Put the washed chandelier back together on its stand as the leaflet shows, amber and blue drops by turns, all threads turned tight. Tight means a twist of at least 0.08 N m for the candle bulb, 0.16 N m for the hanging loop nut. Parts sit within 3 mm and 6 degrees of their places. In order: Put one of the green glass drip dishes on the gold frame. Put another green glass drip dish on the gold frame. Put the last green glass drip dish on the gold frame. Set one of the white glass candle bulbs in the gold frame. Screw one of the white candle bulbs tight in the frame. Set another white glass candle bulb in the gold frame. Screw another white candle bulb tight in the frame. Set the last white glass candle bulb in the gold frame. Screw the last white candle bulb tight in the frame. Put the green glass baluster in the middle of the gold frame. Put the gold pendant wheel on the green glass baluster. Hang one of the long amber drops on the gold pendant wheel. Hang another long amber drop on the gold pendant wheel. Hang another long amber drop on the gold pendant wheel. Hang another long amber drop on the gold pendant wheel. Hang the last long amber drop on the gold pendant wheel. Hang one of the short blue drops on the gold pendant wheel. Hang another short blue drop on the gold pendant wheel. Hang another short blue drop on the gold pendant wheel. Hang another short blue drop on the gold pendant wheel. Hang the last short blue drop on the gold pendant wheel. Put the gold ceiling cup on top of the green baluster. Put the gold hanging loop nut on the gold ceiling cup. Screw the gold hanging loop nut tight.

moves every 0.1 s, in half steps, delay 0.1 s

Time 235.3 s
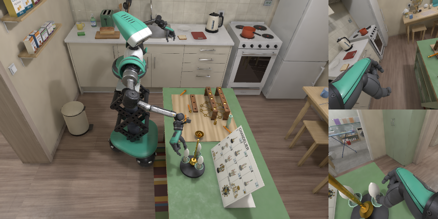C542 R543777458548574454430502429025t514518624i515572625m507544574r490540566l479539559e458717511 L522722740514596476414500449033t515486624i515420625m507456574r490460566l479461559e421714762

R535500468t501501500
R536500479t502502500
R551500516e548510511
R542500540
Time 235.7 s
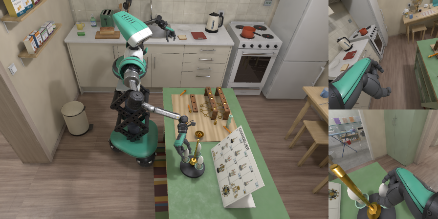C542 R549777455547575453429501430027t515518624i515575625m506546573r490540566l479539559e465719512 L522722739514596476414500450033t515486624i515420625m507456574r490460566l479461559e421714762

R516498535
R483506522m500498501
R474504534i500493499
R479502540i499492499
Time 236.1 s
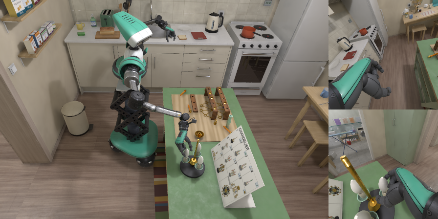C542 R549777461548574453429501429029t515519624i516583626m506543574r490540566l479539559e463718511 L523722739513596476414500450033t515486624i515420625m507456574r490460566l479461559e421714762

Ri499489499
R500498512i500489499
Ri501491500
hold
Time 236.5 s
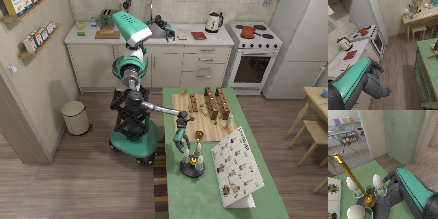C542 R548777464548574454429502429026t515519624i514576625m506543574r490540566l479539559e462718511 L522722740514596476414500449033t515486624i515420625m507456574r490460566l479461559e421714762

Ri502492500
R499500498
R474500476i502493499
R455500455
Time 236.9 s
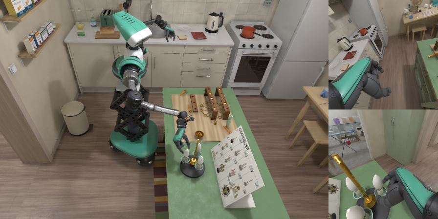C542 R546777463548575454429502429023t515519624i515571625m506543574r490540566l479539559e460717511 L522722740514596476414500449033t515486624i515420625m507456574r490460566l479461559e421714762

R477500460i501499499
R517500481i500505501
R535500477i499506501
R535502468
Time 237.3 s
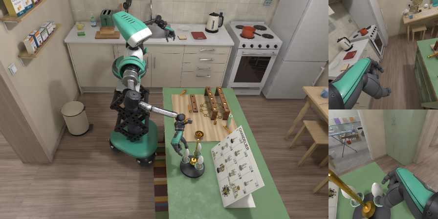C542 R546777457548575454430502429027t514516625i516573625m506543574r490540566l479539559e461718511 L522722740514596476414500449033t515486624i515420625m507456574r490460566l479461559e421714762

R544502495
R553500531
R532498542m500500501
R499502526
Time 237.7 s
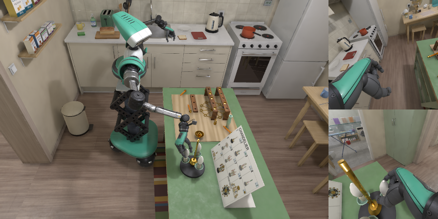C542 R552776459549574454429502429028t515518624i515581626m506544574r490540566l479539559e467720512 L521722739514596476414500450033t515486624i515420625m507456574r490460566l479461559e421714762

R476506526
R470502536i500493499
R455500510i500491499
R447500473i500490499
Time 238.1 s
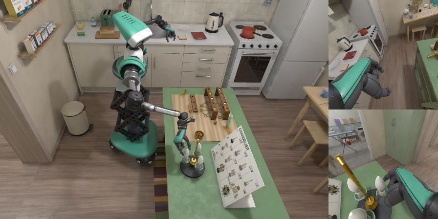C542 R546777462548574454430501429026t515519624i515576625m506544574r490540566l479539559e460718511 L522722739514596476414500449033t515486624i515420625m507456574r490460566l479461559e421714762

R475500466i500496500
R518502480i500501500
R537500476i500503500
R535502468t501501500
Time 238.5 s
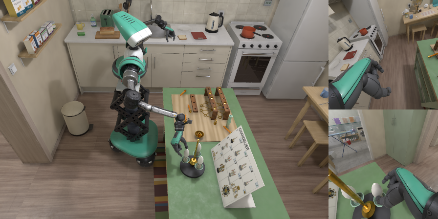C542 R545777457548575454430502429026t514517624i515573625m506544574r490540566l479539559e459717511 L522722740514596476414500449033t515486624i515420625m507456574r490460566l479461559e421714762

R544500495
R553500531t501503499
R532498542t500501500
R498500529m500498500
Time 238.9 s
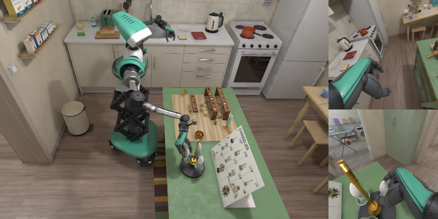C542 R552776458548574454429502429027t515519624i515577625m506545574r490540566l479539559e466720512 L521722739514596476414500450033t515486624i515420625m507456574r490460566l479461559e421714762

R476504526i500495500m500499500
R470502536i499493500
R457500509i499491500
R445500474i500490500
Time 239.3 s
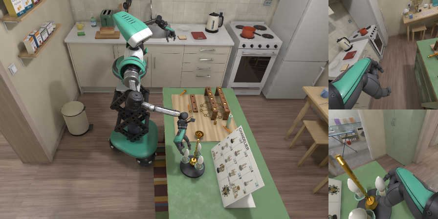C542 R548777463548574454430501429028t515518625i515580626m506544574r490540566l479539559e462718511 L522722739514596476414500450033t515486624i515420625m507456574r490460566l479461559e421714762

R474500464i500496500
R518502480i500501500
R540500477i500503500
R535500468
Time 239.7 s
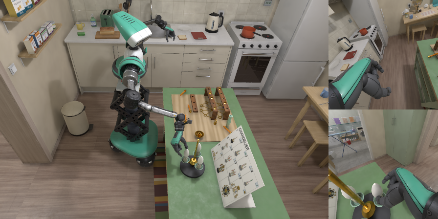C542 R546777457548575454430502429027t514517625i515574626m506543574r490540566l479539559e461718511 L522722740514596476414500449033t515486624i515420625m507456574r490460566l479461559e421714762

R544500495
R552500532t501503500e548510511
R530498543t501501500
R499500526
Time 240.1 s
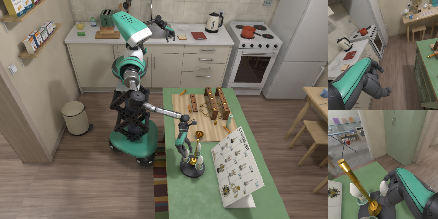C542 R552776459549574454430502429028t515519625i515580626m506544574r490540566l479539559e467719512 L521722739514596476414500450033t515486624i515420625m507456574r490460566l479461559e421714762

R474506527i500494499
R475502540
R484500535t499500500i499491499
Ri500490499
